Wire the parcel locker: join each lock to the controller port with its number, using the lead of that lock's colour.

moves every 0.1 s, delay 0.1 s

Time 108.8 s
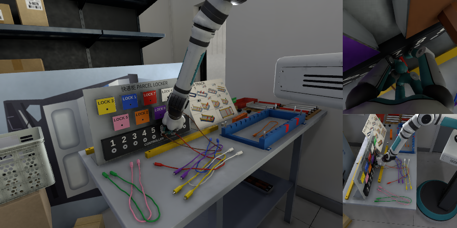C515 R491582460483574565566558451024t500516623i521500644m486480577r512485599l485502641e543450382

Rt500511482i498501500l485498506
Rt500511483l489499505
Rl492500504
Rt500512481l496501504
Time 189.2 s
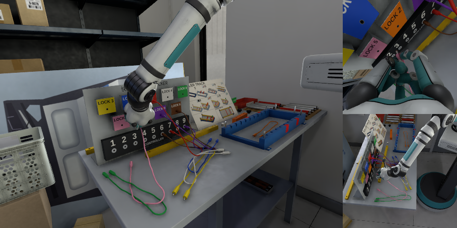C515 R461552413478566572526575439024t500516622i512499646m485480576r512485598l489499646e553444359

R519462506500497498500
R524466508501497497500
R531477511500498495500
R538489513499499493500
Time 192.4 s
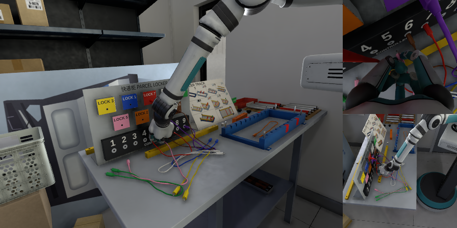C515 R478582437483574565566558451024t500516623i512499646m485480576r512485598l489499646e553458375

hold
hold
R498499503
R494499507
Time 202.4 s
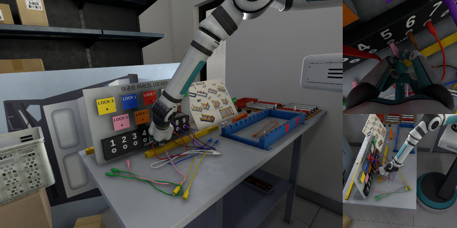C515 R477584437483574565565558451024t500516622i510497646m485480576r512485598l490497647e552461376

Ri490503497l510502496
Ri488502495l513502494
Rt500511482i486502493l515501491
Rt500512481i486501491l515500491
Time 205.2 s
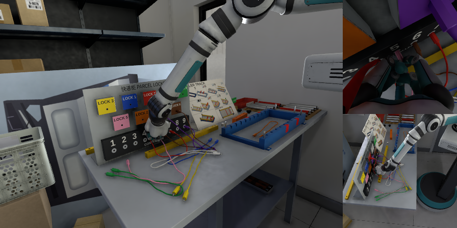C515 R473582442483574565565558452024t500516621i510512644m485480576r512485598l492512644e552464377

R493495513503499502500
R492495514503499503500
R496496509501500501500
R500497504498501499500
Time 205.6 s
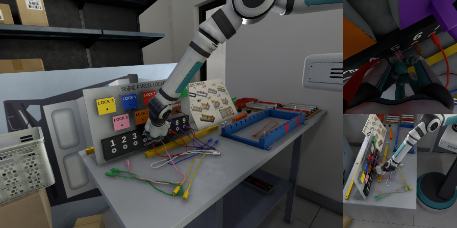C515 R473582442482573566565559453024t500516622i510513643m485480576r512485598l492513643e552464377

R502498501
R504499500
R505499499
R506499498t500511483i494488499l505487499
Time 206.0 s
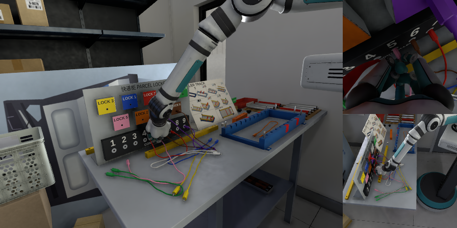C515 R475583440483574565565557451024t500516621i509503646m485480576r512485598l491504646e552462377

R506500496i491489496l506488497
R505502494i489490494l507488496
R503501496t500512480i487493492l510491494
R502499498t500512479i485500491l514498492
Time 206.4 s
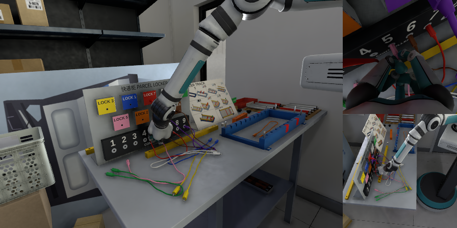C515 R477584439483574565565558451024t500516623i508492647m485480576r512485598l490492647e552461376

Ri484506490l516505491
hold
Rt500508488i505498500l497498500
R502498498t500511482i507494500l495495500
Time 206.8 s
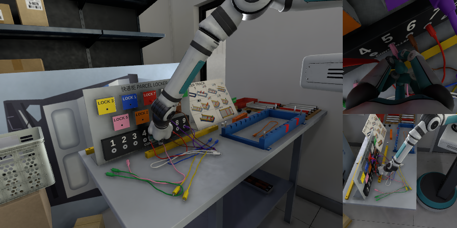C515 R477584439483574565565558451024t500516622i508493647m485480576r512485598l491493647e552461376

Ri506492500l493493500
Rt500512480i506493500l493493500
Rt500512479i502502500l498501500
Ri500507500l500506500
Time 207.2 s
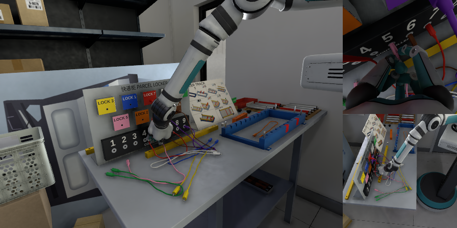C515 R477584438483574565565558451024t500516622i515485646m485480576r512485598l484486647e552461376

Rt500511482i499508500l501508500
Rt500511483i500505500
Ri500503500l500503500
Rt500511481
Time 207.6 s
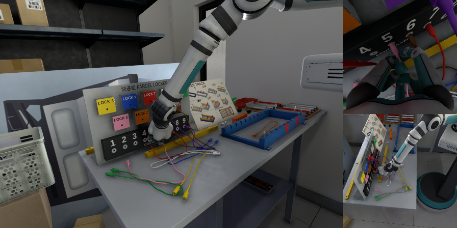C515 R477584438483574565565558451024t500516623i515494646m485480576r512485598l485494647e552461376

Rl500501500
Rt500512479
hold
Rt500512482
R503495497t500511483
R507484489
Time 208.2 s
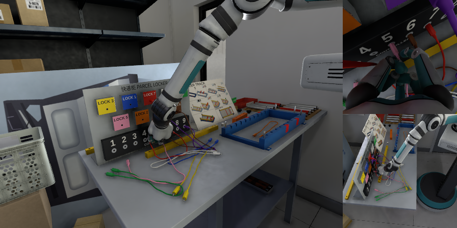C515 R477584438483574565565558451024t500516622i515495647m485480576r512485598l485495647e552461376

R509470483
R505455480500502503500t500512480
R499447479500504505500t500512479
R489446477501504508500
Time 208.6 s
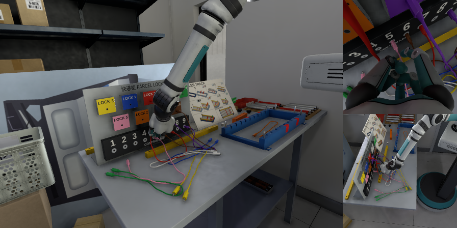C515 R479572432482574565564559451024t500516623i515495647m485480576r512485598l485495647e554448372

R479455473501505510500t500511483
R470473466500504510500
R464490459500503510500
R462500456500503511500t500511482
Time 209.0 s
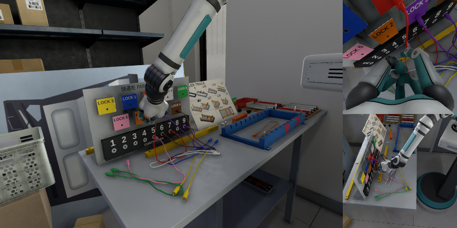C515 R471553420476571567552567447024t500516622i515495647m485480576r512485598l485495647e557437364

R463509458499504511500t500512480
R471527466498505509500t500512479
R478543475498505507500
R486551486499505506500t500511483
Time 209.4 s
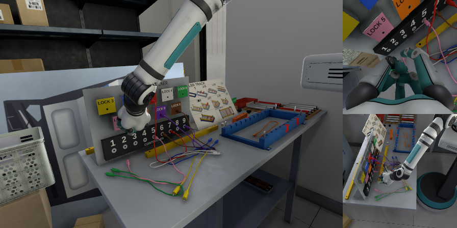C515 R455559401470568567538573443024t500516622i515495647m485480576r512485598l485495647e551449354

R491548493499505505500
R495538500499503504500
R498525503500502503500t500511482
R501512503t500512480
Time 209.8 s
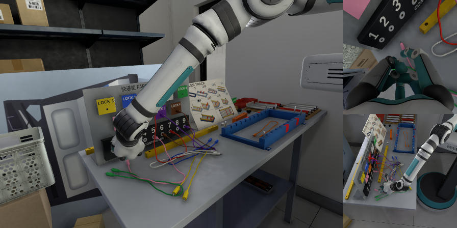C515 R450580397471567568528574439024t500516623i515495646m485480576r512485598l485495647e547472352

Rt500512479
R501498500
Rt500511483
R500501503
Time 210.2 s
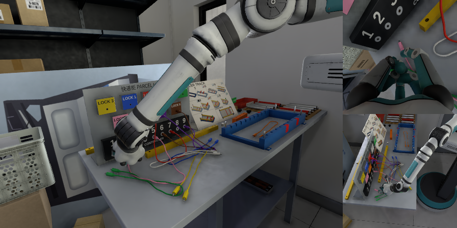C515 R449583398470567568527575439024t500516622i515495646m485480576r512485598l485495647e547476352

R497509515
R494517524t500511482
R494521524t500512480
R496519519t500512479
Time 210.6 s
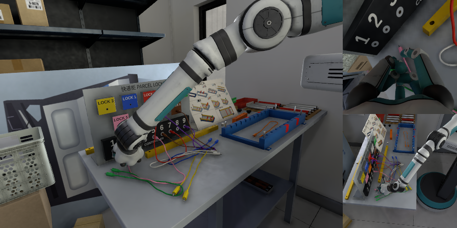C515 R446590407471567568527574439024t500516623i515495646m485480576r512485598l485495647e548489356

R499513510
R501506503500500501500t500511483
hold
hold
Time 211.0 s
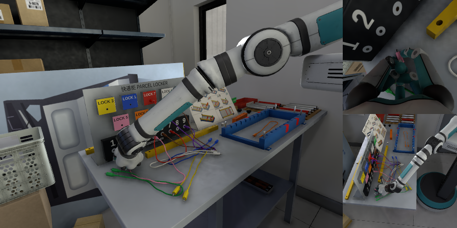C515 R446594410471567568526574439024t500516622i515495646m485480576r512485598l485495647e551498357

R502498499500500500500t500511482
Rt500512481
Rt500512479
hold
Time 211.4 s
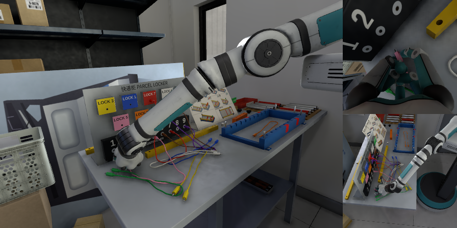C515 R445594409471567568526574438024t500516622i515495646m485480576r512485598l485495647e551498357

Rt500511483
hold
R502494500
R502487500t500511482
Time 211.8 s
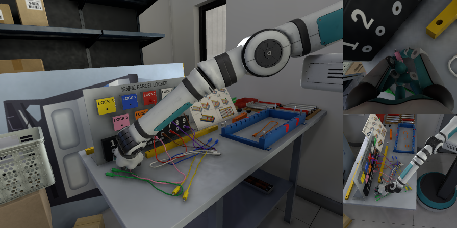C515 R446594409471567568526574438024t500516623i515495646m485480576r512485598l485495647e550497357

R502486500t500512481
R503492499t500512479
hold
Rt500511483
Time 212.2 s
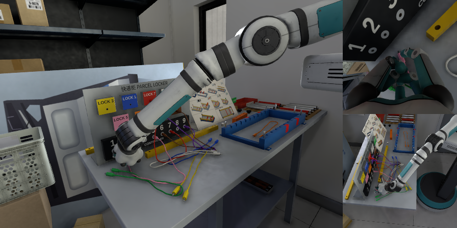C515 R446590409471567568526574438024t500516622i515495646m485480576r512485598l485495647e549492358

hold
hold
Rt500511482
Rt500512481
Rt500512479
hold
Rt500511483
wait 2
R502497500t500511482
Rt500512481e499499500
Rt500512479e498498499
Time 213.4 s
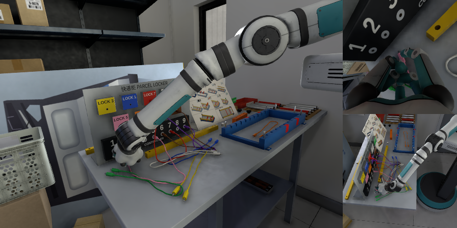C515 R446590410471567568526574438024t500516623i515495646m485480576r512485598l485495647e549492358

Re498499499
Rt500511483e498499500
Re499500500
Re499502500
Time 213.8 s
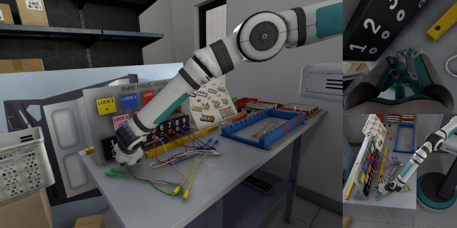C515 R446590410471567568526574438024t500516622i515495646m485480576r512485598l485495647e548489358

Rt500511482e499503499
R502499499t500512481
R502499499t500512479e499504499
hold
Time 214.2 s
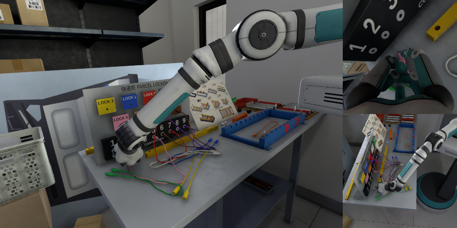C515 R446590410471567568526574438024t500516623i515495646m485480576r512485598l485495647e547489358

Rt500511483
hold
hold
Rt500511482
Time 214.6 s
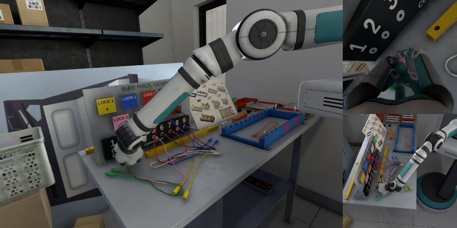C515 R446590409471567568526574438024t500516623i515495646m485480576r512485598l485495647e547489358

Rt500512481
R501500500t500512479
R500504500
R500507500501500501500t500511483
R500507500502499501500
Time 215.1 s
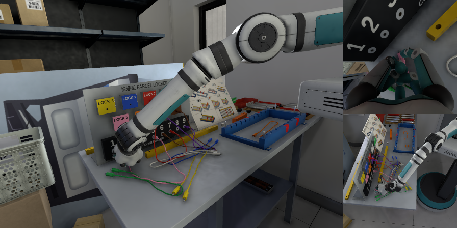C515 R445592410471567568526574439024t500516622i515495646m485480576r512485598l485495647e547490358

R500505499
R501506499t500511482
R501503500t500512481
Rt500512479
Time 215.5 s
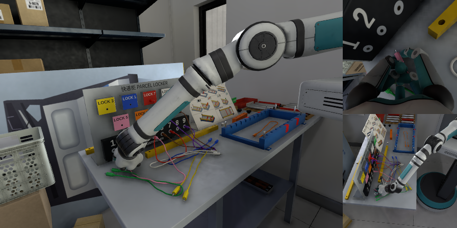C515 R445594410470566569526576440024t500516623i515495646m485480576r512485598l485495647e548494358

hold
R502501499t500511483
Rt500511483
Ri487505494l513505494
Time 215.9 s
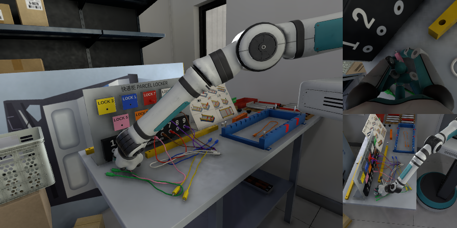C515 R445595410470566569526575440024t500516622i515495646m485480576r512485598l485495647e548495358

Rt500511482
Rt500512481i487504494l514505493
Rt500512480i485504492l515505491
Rl515504490
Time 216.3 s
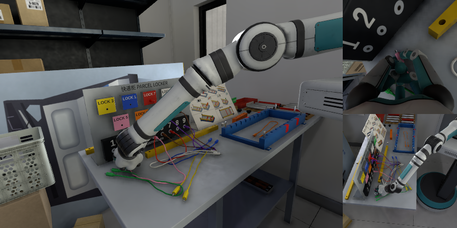C515 R445594410469566569526576440024t500516622i511497646m485480576r512485598l488497646e548495358

Rt500511483
hold
Rl515503491
Rt500511482
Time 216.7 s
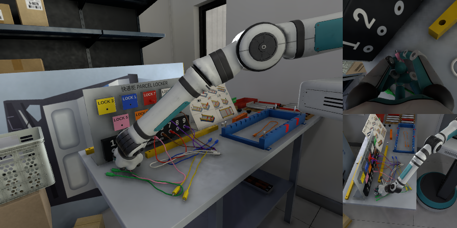C515 R445594410469565569526576440024t500516622i511497646m485480576r512485598l488497646e548495358

hold
hold
R502490501
R502477502
R504462502498498498500
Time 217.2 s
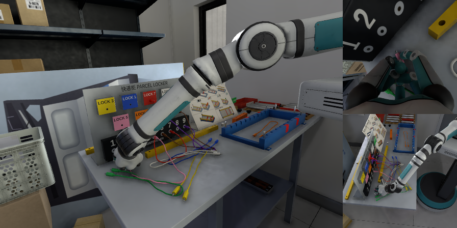C515 R445593410470566569526575440024t500516622i511498646m485480576r512485598l488498646e547493358

R508454500495495495500
R513450495493491494500
R518452490492489493500
R518455489492489494500
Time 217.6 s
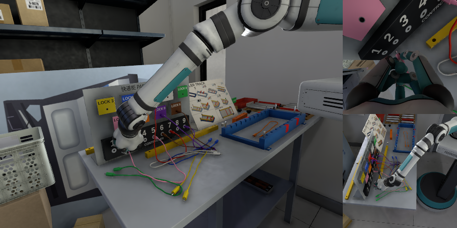C515 R448575410468571563536570438024t500516623i511499646m485480576r512485598l488499646e550470360

R517459491493489496500
R509469501495492499500
R498480511497496501500
R491492518498499502500
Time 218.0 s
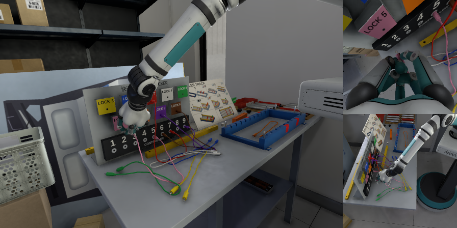C515 R454558407464579550549562439024t500516622i511499646m485480576r512485598l488499646e558449362

R488499519
R492501512
R498499504
hold
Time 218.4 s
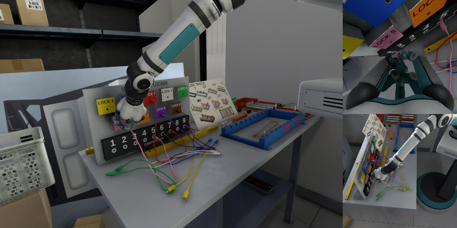C515 R449557414462579548549561438024t500516623i511499646m485480576r512485598l488499646e557452365

hold
hold
hold
hold
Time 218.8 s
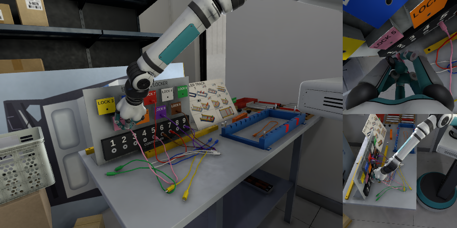C515 R449557414462579548549561438024t500516622i511499646m485480576r512485598l488499646e557452365

R501499499
hold
R501499499
hold
hold
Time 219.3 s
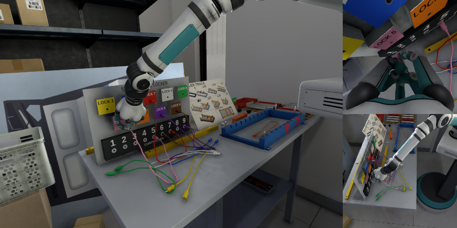C515 R448557414462579548549561438024t500516622i511499646m485480576r512485598l488499646e557452365

R498498503
R495499508
R495499510
R495499508
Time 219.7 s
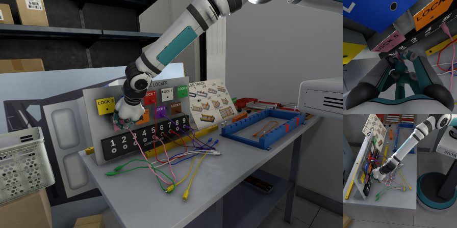C515 R446557417462579548549561438024t500516623i511499646m485480576r512485598l488499646e556455367

R496498506
R498499504
R499499504
R499498503
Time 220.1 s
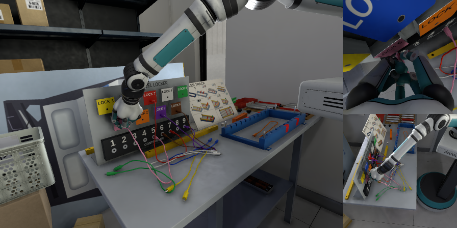C515 R444558419462579548549561438024t500516622i511499646m485480576r512485598l488499646e555458368

hold
hold
hold
R502499499
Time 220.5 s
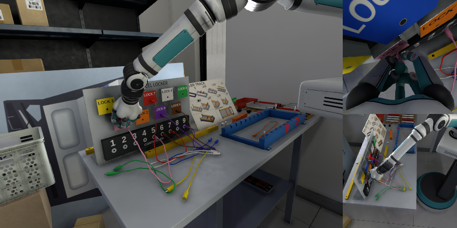C515 R444557419462579548549561438024t500516622i511501645m485480576r512485598l488500645e555458368

R503499497
R503498497
R502497498
R502497500
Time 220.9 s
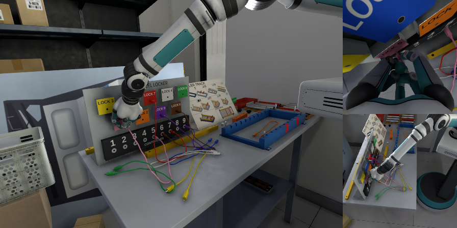C515 R445557419462579548549562438024t500516622i511500646m485480576r512485598l488500645e555457368

R501498501
R500498501
R500498501
R500498501
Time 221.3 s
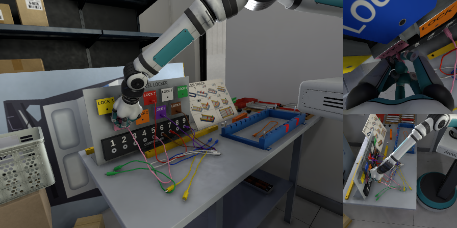C515 R444557419462579548549561438024t500516622i511500646m485480576r512485598l488500645e555457368

hold
hold
R501499502
R502498504
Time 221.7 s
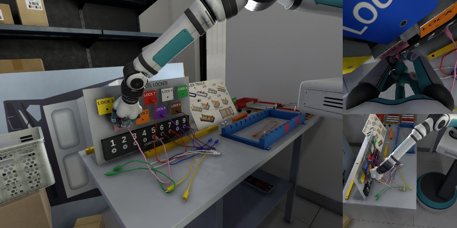C515 R444557419462579548549561438024t500516623i511501645m485480576r512485598l488500645e555458368

hold
R500497502
R498497500
R496498498
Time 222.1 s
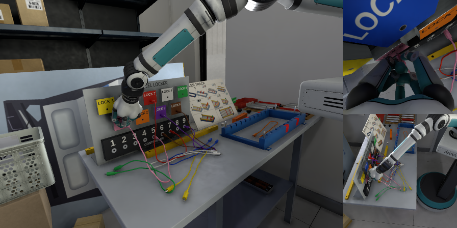C515 R444557420462579548549561438024t500516622i511502645m485480576r512485598l489503645e555458368

hold
R498500500
R500499503
R501497504
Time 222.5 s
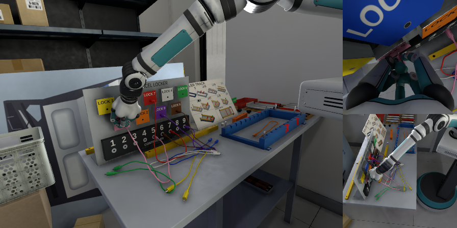C515 R443557420462579548549561438024t500516623i511503645m485480576r512485598l489502645e555459368

R501499504
R500502503
hold
hold
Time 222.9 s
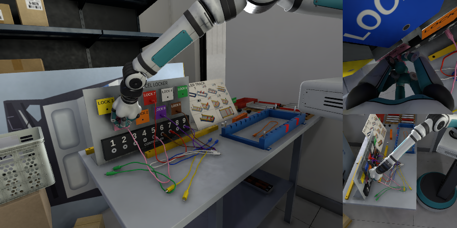C515 R443557420462579548549561438024t500516622i511504645m485480576r512485598l489503644e555459368

R500498502
R500497502
hold
hold
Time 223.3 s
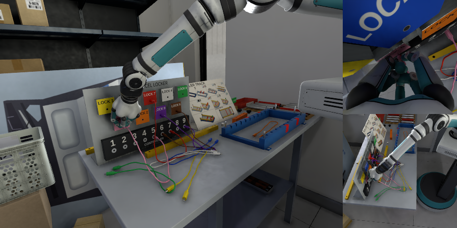C515 R443557420462579548549561438024t500516622i511504645m485480576r512485598l489503644e555459368

hold
R500497503
R499496503
R499497503
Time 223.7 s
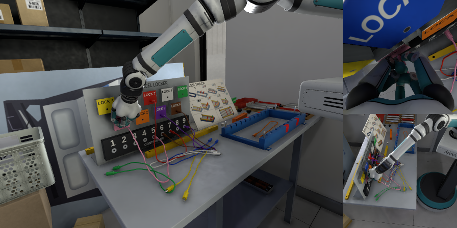C515 R443556421462579548549561438024t500516622i511504645m485480576r512485598l489503644e555459369

hold
R500501502
R500503502
R500503502
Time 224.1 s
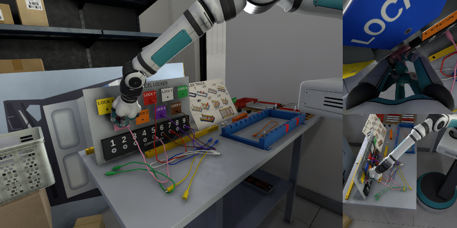C515 R443557421462579548549561438024t500516622i511504645m485480576r512485598l489503644e555459369

hold
R500499502
R500498502
R500498502
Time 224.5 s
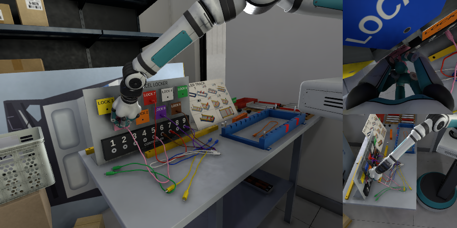C515 R443557421462579548549561438024t500516623i511504645m485480576r512485598l489503644e555459369

hold
hold
hold
R499497502
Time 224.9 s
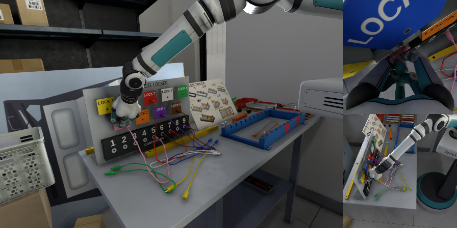C515 R443557421462579548549561438024t500516622i511504645m485480576r512485598l489503644e555459369

R499496502
hold
hold
R499501502
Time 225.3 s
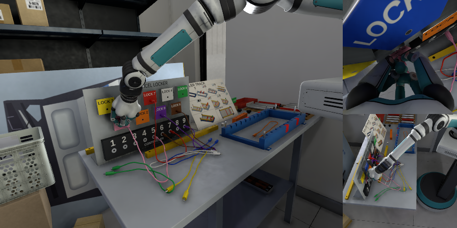C515 R443556421462579548549561438024t500516623i511504645m485480576r512485598l489503644e555459369

R499503502
hold
hold
hold
